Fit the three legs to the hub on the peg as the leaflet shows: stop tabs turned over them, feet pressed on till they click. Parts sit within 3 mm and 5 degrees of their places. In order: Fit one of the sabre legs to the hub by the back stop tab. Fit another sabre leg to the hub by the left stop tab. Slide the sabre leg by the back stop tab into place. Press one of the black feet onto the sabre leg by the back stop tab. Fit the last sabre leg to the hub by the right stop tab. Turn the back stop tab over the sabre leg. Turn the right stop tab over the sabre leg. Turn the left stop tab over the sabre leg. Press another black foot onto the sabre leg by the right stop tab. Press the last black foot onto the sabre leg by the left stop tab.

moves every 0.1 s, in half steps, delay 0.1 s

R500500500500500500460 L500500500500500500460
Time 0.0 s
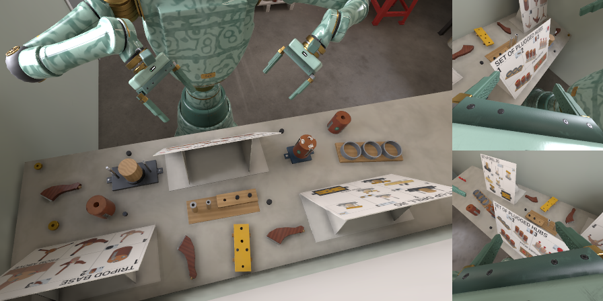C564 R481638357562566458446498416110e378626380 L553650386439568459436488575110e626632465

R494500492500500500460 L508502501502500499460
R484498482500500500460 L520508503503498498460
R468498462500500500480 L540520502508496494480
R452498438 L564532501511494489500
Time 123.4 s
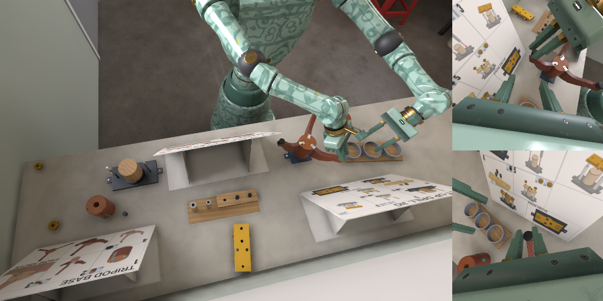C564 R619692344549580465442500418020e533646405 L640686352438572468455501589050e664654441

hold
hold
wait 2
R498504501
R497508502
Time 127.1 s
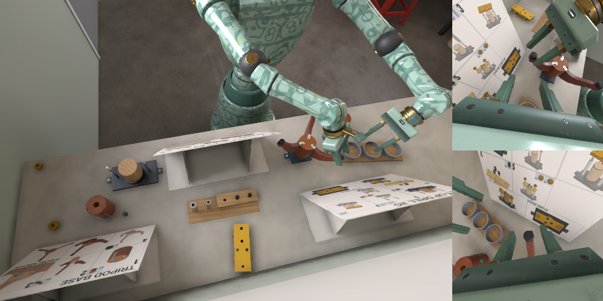C564 R620694344549580466442501418051e534647406 L640686352438572468455501589050e664654441

R491456507499500498500 L500456503
R480446513498498497500 L498446501
R457444520498498497500 L498454501
R439446532498498494500 L498470501
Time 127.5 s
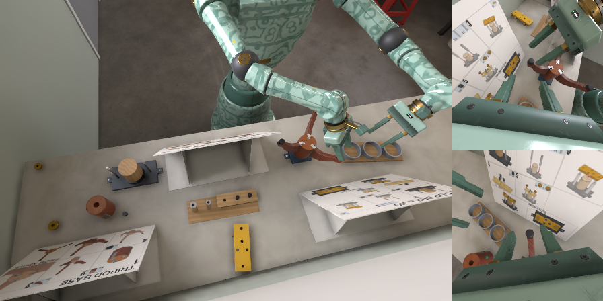C564 R616685346551579465443500418051e528645402 L640676352438571468455501589050e665651440

R429448539498496494500 L498486501
R426450542496496495500e400504479
R426452542495498494500 L501498502
R425452540497498492500
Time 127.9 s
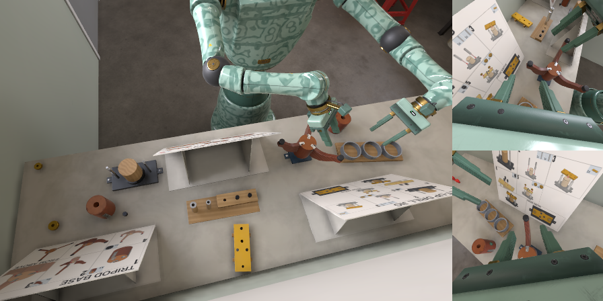C564 R601673354555575463444500417051e505645395 L640673352438572468455501589050e665649440

R425450540498496494500
R428450541498496494500
R429452539497496492500
R434456536496496495500
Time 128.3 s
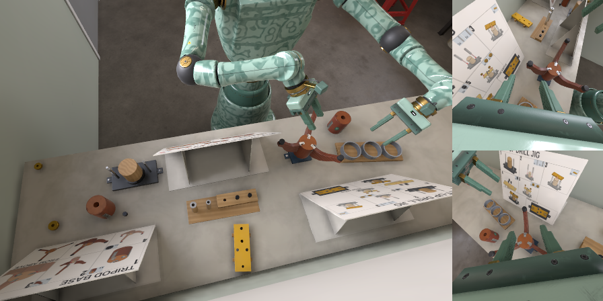C564 R585662363560570461446500416051e485644395 L640673352438571468455501589050e665649440

R452468527498498497500
R472480516
R489492509
R495496504
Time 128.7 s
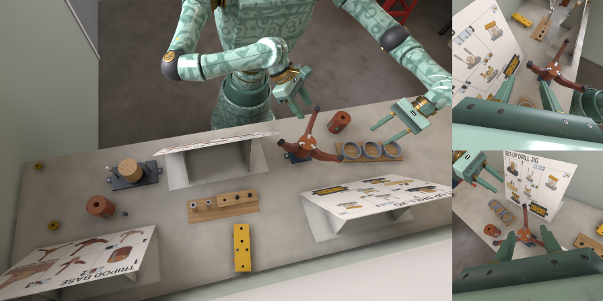C564 R576656368562568461447500415051e473642397 L640673352438571468455501589050e665649440

hold
hold
hold
hold
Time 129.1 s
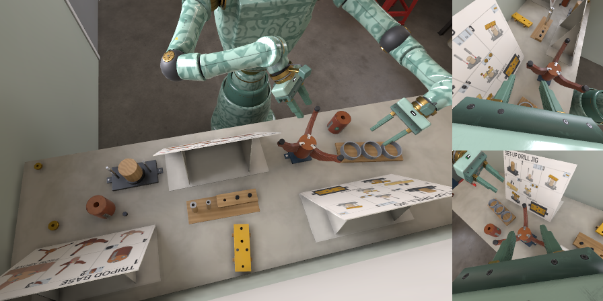C564 R575656368562568461447500415051e473642397 L640673352438571468455501589050e665649440

hold
hold
hold
hold
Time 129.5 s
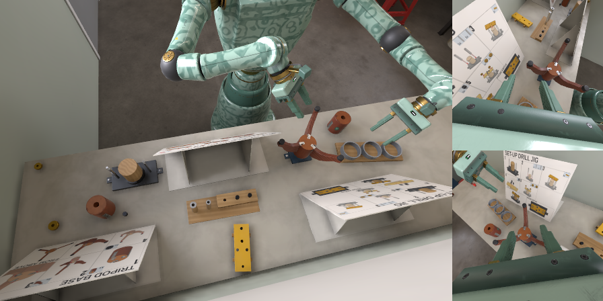C564 R575656368562568461447500415051e473642397 L640673352438571468455501589050e665649440

hold
